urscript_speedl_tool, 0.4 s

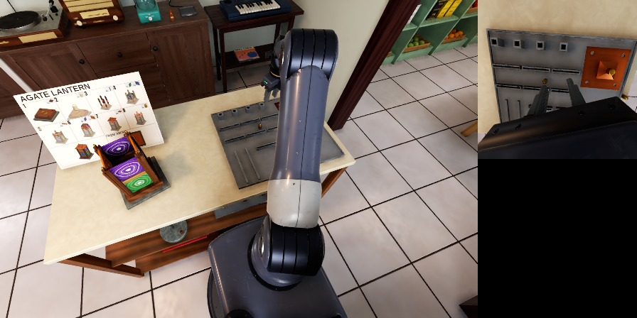R 133 602 707, -9 99 11, 76 0 64, 38. Base. Camera 757, 0 84 55, 100 0 0

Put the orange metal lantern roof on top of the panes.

speedl(in_tool([-0.060, 0.227, 0.075, -0.08, 0.05, 0.54]), a=5)
rq_move(166)
set_base([0.000, 0.000, 0.000])
